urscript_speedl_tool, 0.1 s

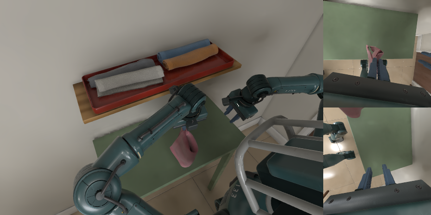R 281 620 500, -15 97 18, -44 -23 87, 30. L 81 553 402, 4 96 26, 96 -11 26, 4. Base. Camera 836, -1 75 67, 100 1 0

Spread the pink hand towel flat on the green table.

speedl(in_tool([-0.006, -0.009, 0.033, 0.00, 0.00, 0.00]), a=5) # right
rq_move(185) # right
speedl(in_tool([-0.006, -0.021, -0.022, 0.09, -0.03, -0.65]), a=5) # left
rq_move(244) # left
set_base([0.000, 0.000, 0.00])
